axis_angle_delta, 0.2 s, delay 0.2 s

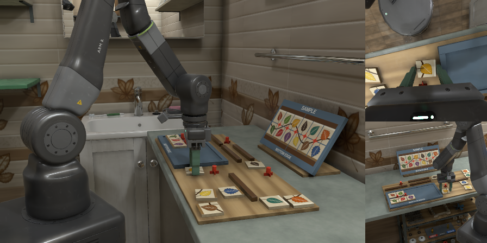R 419 -79 877, 0 0 -100, 57 82 0, 54. Base. Camera -188 -773 1215, 62 76 -22, 77 -63 -1

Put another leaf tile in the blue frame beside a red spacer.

position: 0.1 0.0 0.4; gripper: 4.9
base: 0.0 0.0 0.0
